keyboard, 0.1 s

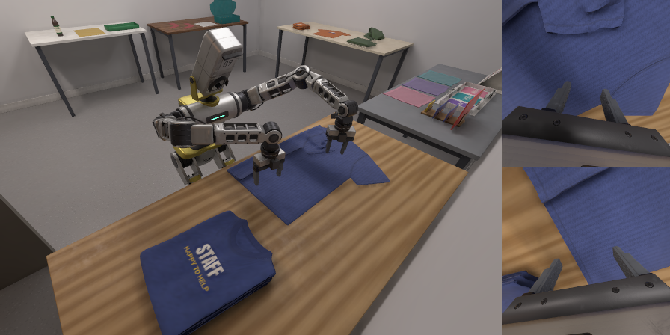R 80 647 689, 1 100 0, 86 -1 50, 95. L 397 646 874, 0 100 0, 100 0 -8, 56. Base. Camera 1540, 1 65 76, 100 -2 0

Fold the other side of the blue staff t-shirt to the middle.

B 3 0 -0.2
